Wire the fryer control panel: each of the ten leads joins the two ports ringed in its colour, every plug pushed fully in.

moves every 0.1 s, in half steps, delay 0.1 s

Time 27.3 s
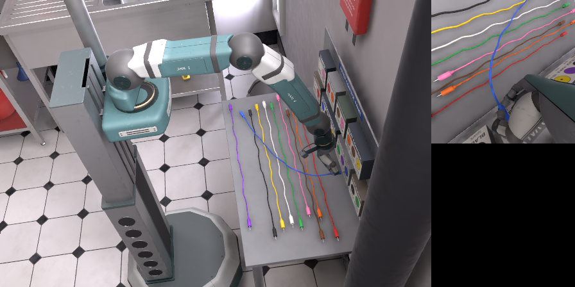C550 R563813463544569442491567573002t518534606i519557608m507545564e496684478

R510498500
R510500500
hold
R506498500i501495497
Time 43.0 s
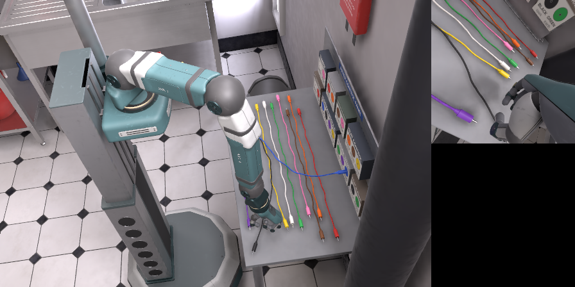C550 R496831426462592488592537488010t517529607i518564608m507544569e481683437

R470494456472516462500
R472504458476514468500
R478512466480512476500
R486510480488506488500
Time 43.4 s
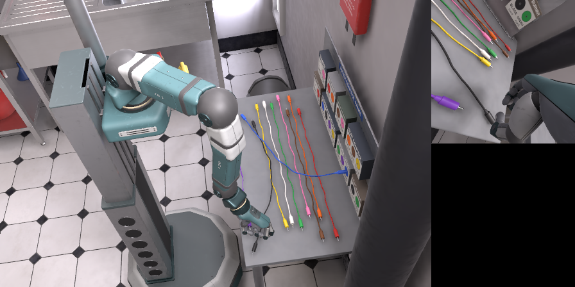C550 R491829416486595472596507473009t517530606i518564608m506543574e476688430

R494504492
hold
R500500500500500500500
R500504500
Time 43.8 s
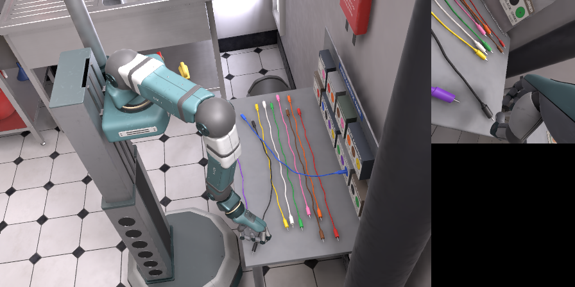C550 R489830414490594468595500470009t517530606i518564608m506543574e475692428

R500522500
R502540502498498500500
R504542502
R502534502498498500500
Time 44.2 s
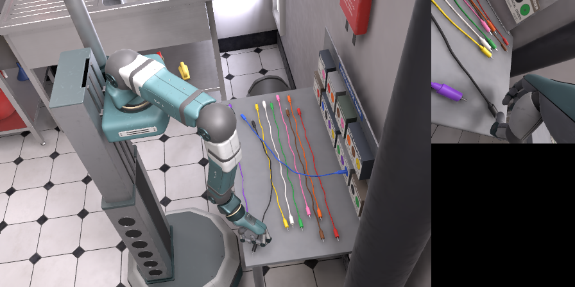C550 R489837414490594467596500471009t517530606i518564608m506543574e475699428

R500526500
R500520502
R502510500
R500504502
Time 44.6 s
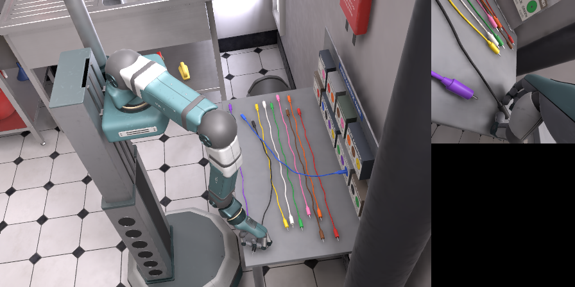C550 R490841414491594466596499472009t517530606i518564607m506543574e475703428

Rt500505500i500496501
hold
Ri500496501
Ri500496500
Ri500495500
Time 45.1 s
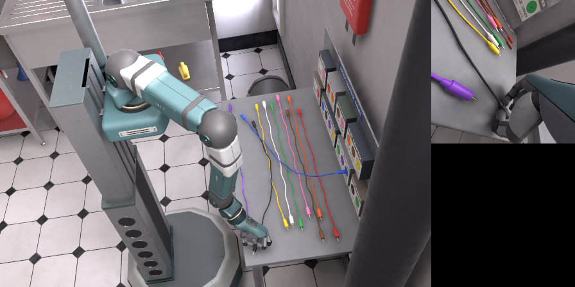C550 R490841414491594466596499472003t517534606i518561607m506543574e475703428

Rt500498500i500499500
Rt501501499i501497499m500500498
Rt501505497i501495497m500500497
Rt501506497m500500497
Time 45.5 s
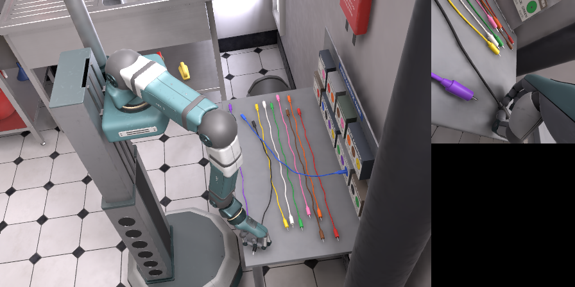C550 R490841414491594466596499472002t517534606i518559607m506543573e475703428

Rt501507497i501494498m500500497
Rm500500497
Rm500500497
Rm500500497
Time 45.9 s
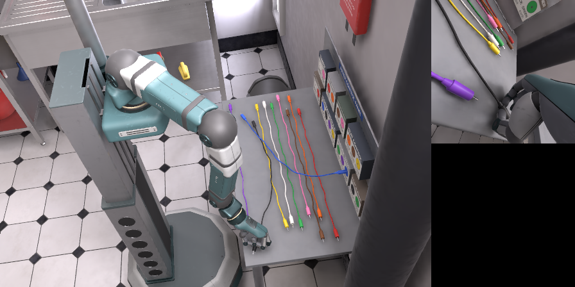C550 R490841414491594466596499472001t518535605i519558607m506543569e475703428

R498498500i501493497m501500497
R504472508500496504500
R516444516498488506500t501506498i501494498m500500497
R540434524494474512500t500503499i500497499m500501498
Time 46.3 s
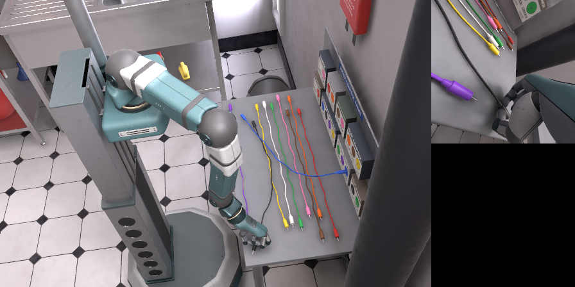C550 R491837415490594466597501474001t518535606i519558607m507543565e477697429

R560440532492460518500t500504498i500496498m500501498
R572448536490452522500i500497498m500501499
R576458538488450522500t500503499
R578462538488450522500
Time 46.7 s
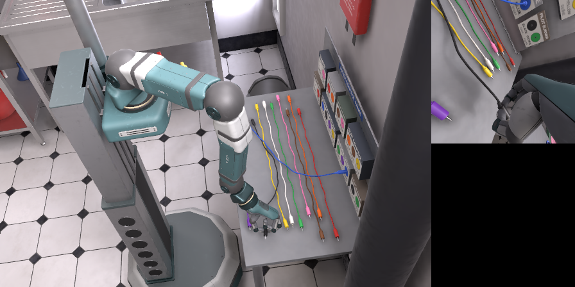C550 R504824421489589456599514504001t518535606i518558607m507544563e483682440

R578462538488450522500t501504498i501496498
R576462540488450522500t501503498i501497499
R576462540488450520500
R578464538486450520500t500504498i500496498
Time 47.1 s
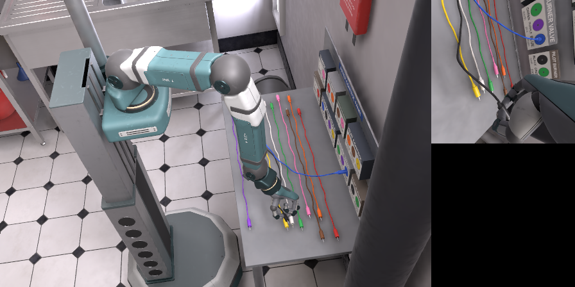C550 R518817428493584446589529534002t518535606i519558607m507545563e486675449

R578464538486448520500t500505498i500495498
R576466538486448520500t500506498
R576468538488450518500t501506497i501494497
R572470536488450518500t501507497i501493497
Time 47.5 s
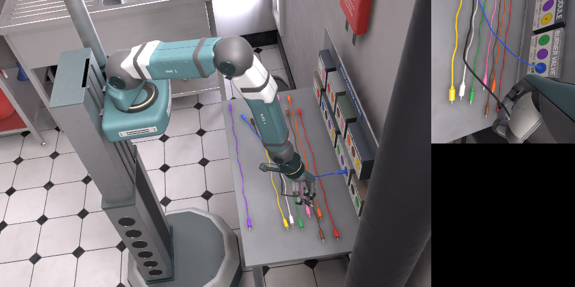C550 R535809435504577437564546561001t518535606i518558608m507545563e489670458

R568474532488448518500
R562482528488448518500
R556492524490450518500t501508496
R548512516490450518500
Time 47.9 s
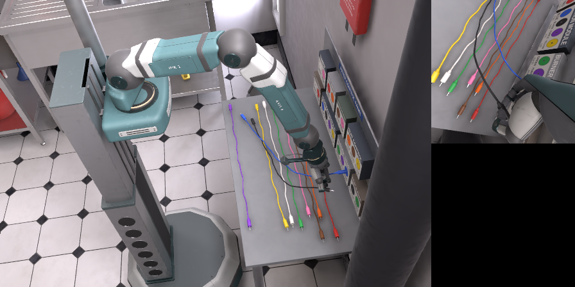C550 R553803442521572434525561575001t518535606i518558608m507545563e492673466

R542530510490452518500
R532546506494466512500
R524552504498480506500
R514534502
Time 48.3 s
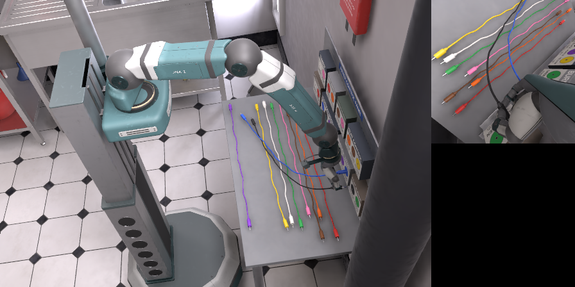C550 R561811445532572438495566575001t518535606i518558608m507545563e494687467

R504510502500498500500
Rt500505498i501495497
Rt500503499i501496498
hold
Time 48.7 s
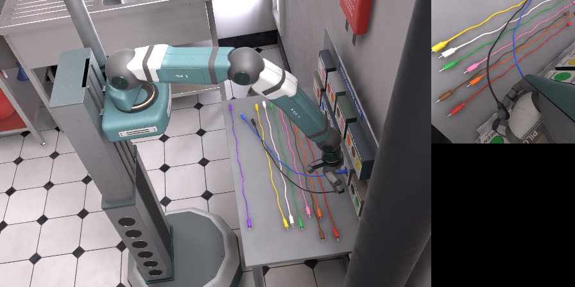C550 R562813445533572439493567574001t518535606i518558608m507545563e495688468

R502500500m500500501
R504500500500496500500
R508500500498494500500
R510500500498492500500
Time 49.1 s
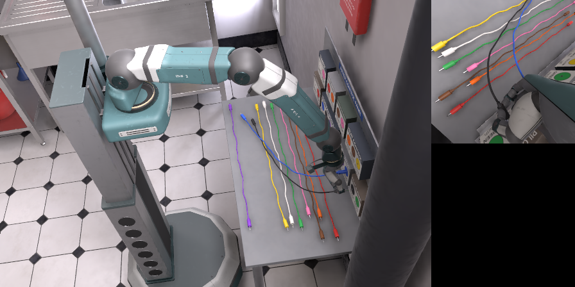C550 R563813445534572439492567574002t518535606i519558608m507545564e495689468

R512500498498492500500
R510502498498492500500
R510500500
R510500502
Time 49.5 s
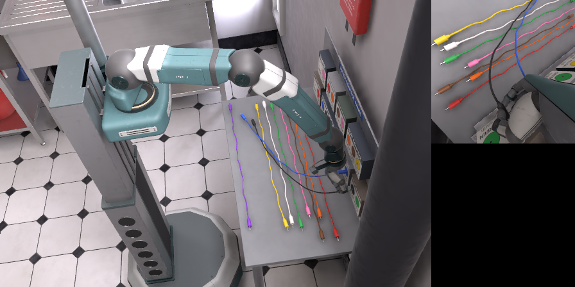C550 R566814445537571440487568572002t518535606i519558608m507545564e495691468

R508500502
R508500500
R506498500498494492500
R504500500494486484500
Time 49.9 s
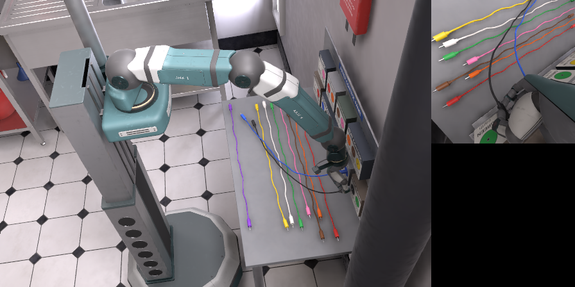C550 R567813445537571440487568572002t518535606i519558608m507545564e495692468

R502500500492482482500t500505498
R502498500490482482500i501495497m500500499
R502498500494488488500t500506497i501494497
Rt500507497i501493497
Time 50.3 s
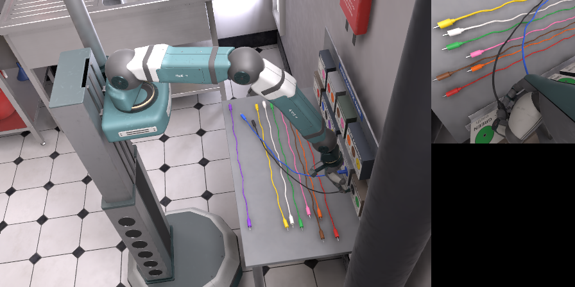C550 R568813445552562441488573567002t518535606i519558608m507545564e495688468

R504500500500498498500t500508496i501492496
hold
R502498500
R502498500500500500500
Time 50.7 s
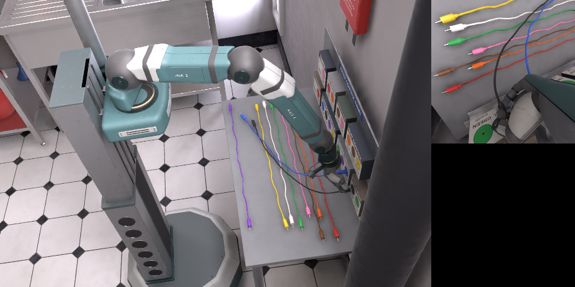C550 R568813445555560442488575565001t518535606i518558608m507545563e495688468

hold
Rt500509496i502491495
R506498500500498502500t501517490i503484490m500500501
R512498498500496504500t503525482i506477482
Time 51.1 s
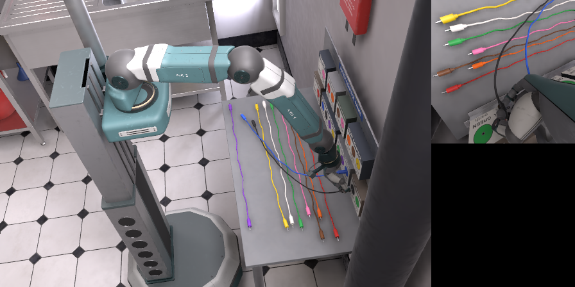C550 R568813445555560442488575565001t518535606i518558608m507545563e495688468

R514496498500494506500t503527481i505476481
R514496500500494506500m500500499
R518496500500494506500
R520496498500496504500
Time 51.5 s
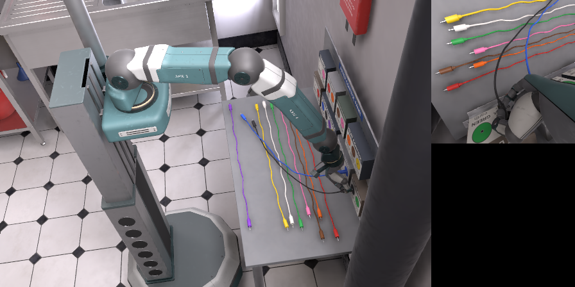C550 R569813445555562444482574565000t520536607i519558608m507545564e495689468

R522494498500496502500
R520494498500496502500
R520494498
R518494498500500500500
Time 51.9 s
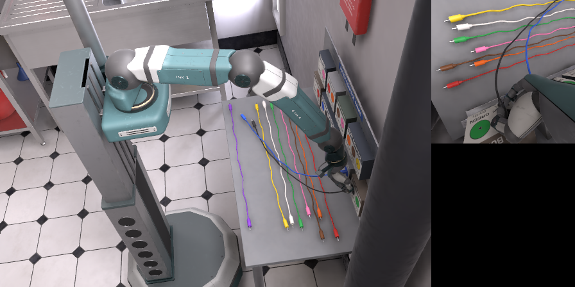C550 R571813445554564445477574564000t521537606i519558608m507545563e495692468

hold
hold
R514496498t500517489i504482489
R510498498500500498500t500504498i501495498
R506498500t500498500i500501500
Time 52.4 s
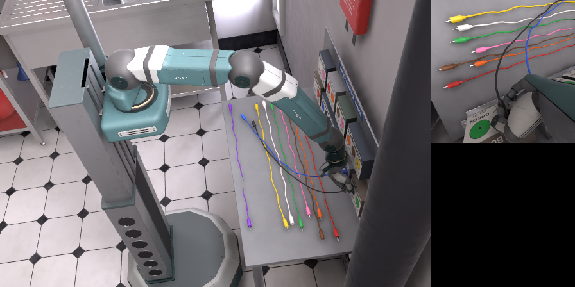C550 R571813445554564445476574564000t522537606i518558608m507545563e495692468

R502500500500500500500t500496501i500503500
R500502498t499494501i500505500m500500501
R494500500t497494501i499505500m500499505
R470484512t496496500i499503500m500498507
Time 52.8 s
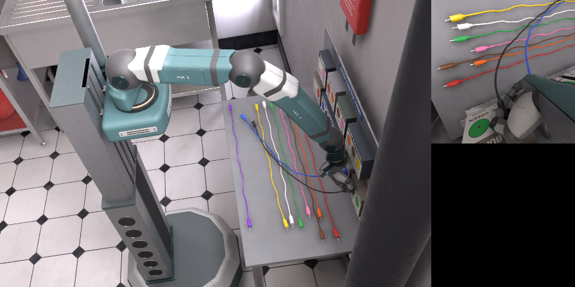C550 R571813445554564446476574563005t522533607i518562608m507545563e495691468

R446468522t497499500m500499507
R432450520504514496500i500499500m500500506
R428440514510532494500
R430440510514544492500m500501503
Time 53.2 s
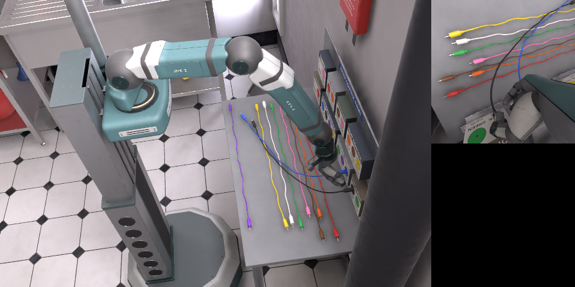C550 R559805449551564443483573567009t518530607i518564608m507543572e492673470

R436448510516552490500t499500500
R440456518518554490500
R440464528520552490500
R440474540522552488500
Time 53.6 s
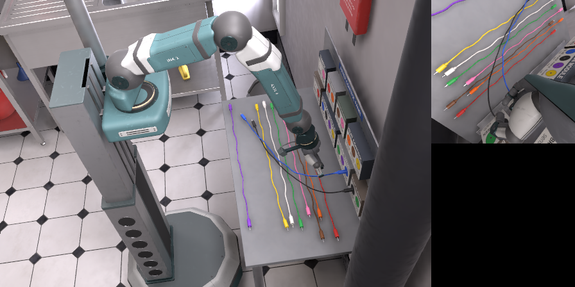C550 R546795452536568436512565575009t518530607i518564608m507544574e488661471

R440482550524552488500
R440494562526550488500
R440504574528548488500
R440514588530546488500
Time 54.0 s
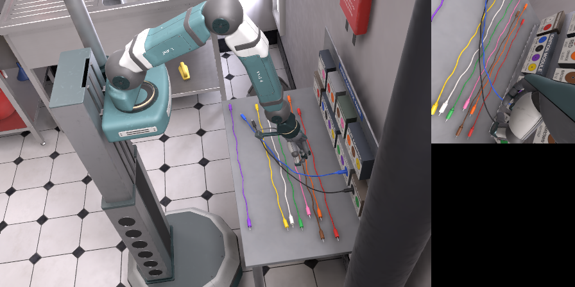C550 R532791462518577438546549574009t517530607i518564608m507544574e484652476

R440524598532542490500
R442532604532538492500
R446538606532534492500
R452544608532528494500
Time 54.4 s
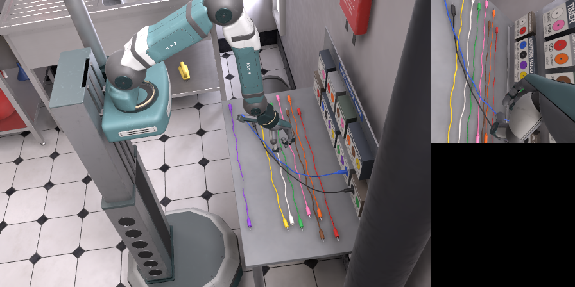C550 R519797483506588454572528564009t517530607i518564608m507544574e486653486

R454548610532524496500
R456550610532520498500
R458550610532518500500
R458552610532518502500
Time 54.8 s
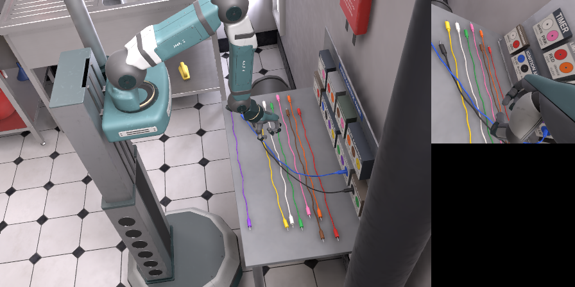C550 R509807507503597475584511553009t517530607i518564608m507544574e489664502

R458552610534516502500
R458552610534516504500
R458552608534514508500
R458552608534514510500
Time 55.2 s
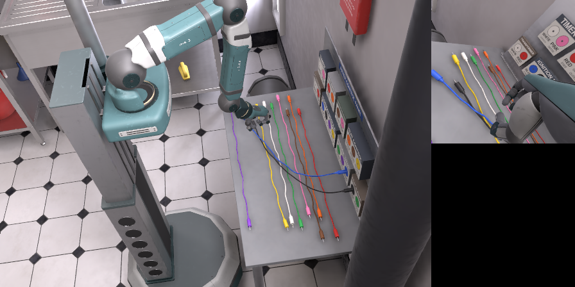C550 R499820534498600502591501542009t517530607i518564608m507544574e485681524

R460550606532514510500
R464542590528512510500
R472532568522510510500
R484516538
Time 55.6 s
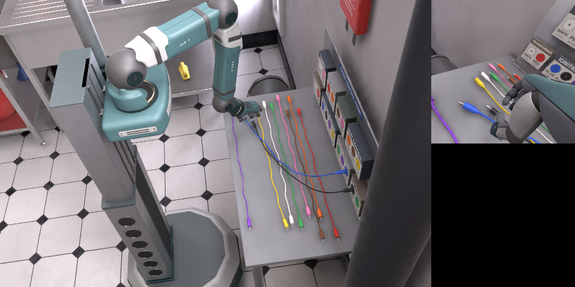C550 R491829553493597522594499534009t517530607i518564608m507544574e479691535

R494504514504502502500
R498500504502500500500
R500500500
R500502502
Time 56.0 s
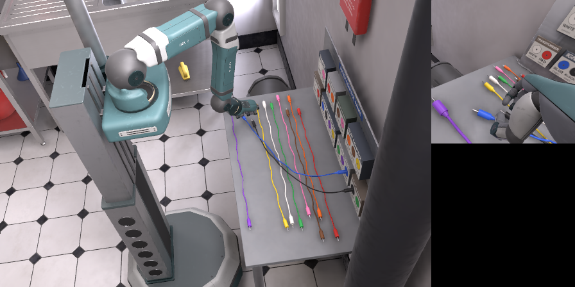C550 R489831558491596528595500532009t517530607i518564608m507544574e477694539

R494518512500496500500
R488536520500494500500
R488540518500494500500
R492534512
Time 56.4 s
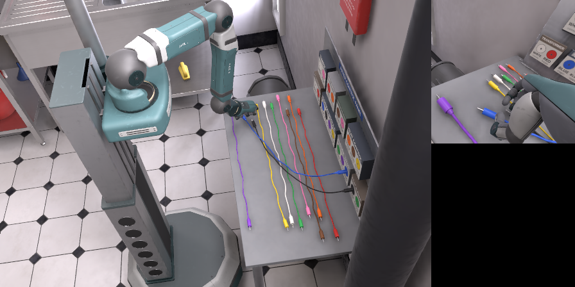C550 R488835561490596528594500534009t517530607i518564608m507544574e475698540

R496526506500498498500
R498522502
R500514498500500500500
hold
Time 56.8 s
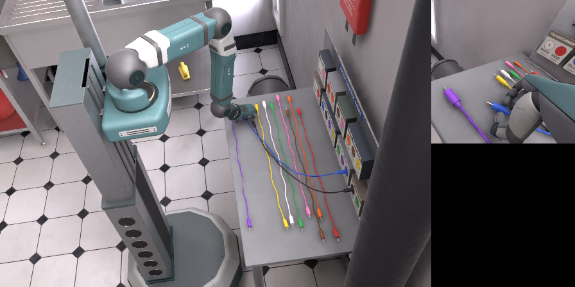C550 R487842562490596527593499536009t518530606i518564608m507544574e474705541

Rt500505500i501495500
R500504500
Ri501495500
Ri500495500
